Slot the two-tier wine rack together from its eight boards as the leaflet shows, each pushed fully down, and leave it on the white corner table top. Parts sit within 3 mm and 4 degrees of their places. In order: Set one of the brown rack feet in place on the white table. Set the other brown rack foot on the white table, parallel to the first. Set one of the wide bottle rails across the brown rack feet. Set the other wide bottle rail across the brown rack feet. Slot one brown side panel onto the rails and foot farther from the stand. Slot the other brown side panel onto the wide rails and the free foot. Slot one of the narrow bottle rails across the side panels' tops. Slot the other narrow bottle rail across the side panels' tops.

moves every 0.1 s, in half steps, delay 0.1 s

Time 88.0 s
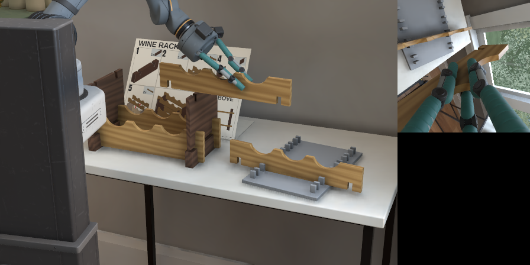C521 R523632671570560463569430518020e446540676

R409502556
R409502556500498502500
R409502556500496502500
R409502556
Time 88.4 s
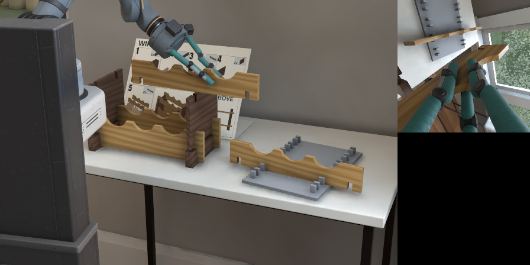C521 R503632683571560464569431521020e432539682

R410502558500498500500
R410502558500496502500
R411502556500496502500
R413502553500496500500
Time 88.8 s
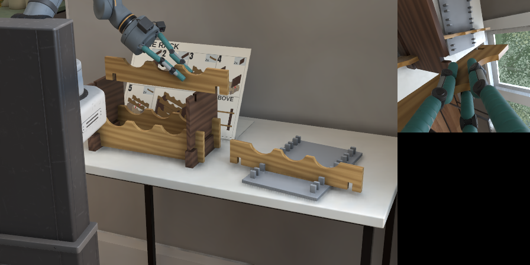C521 R483633696572560466568431523020e418540688

R422504548
R446512534
R473516520500498502500
R491512507
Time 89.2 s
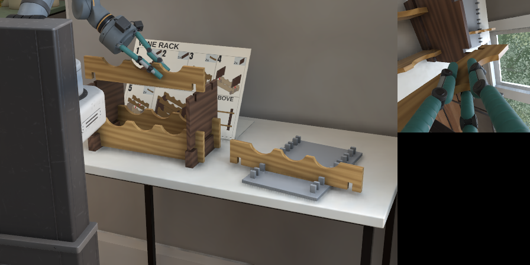C521 R468635704573560467568430524020e407543693

hold
hold
hold
hold
R500502500
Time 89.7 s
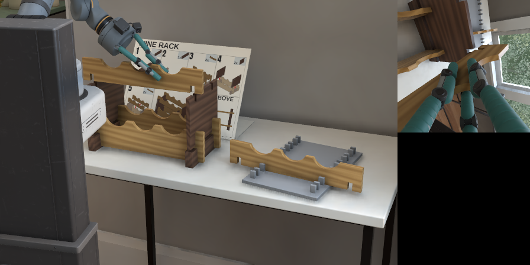C521 R468636705573560468568431524020e406544694

R500504502
R502506502
R502510500
R500510500
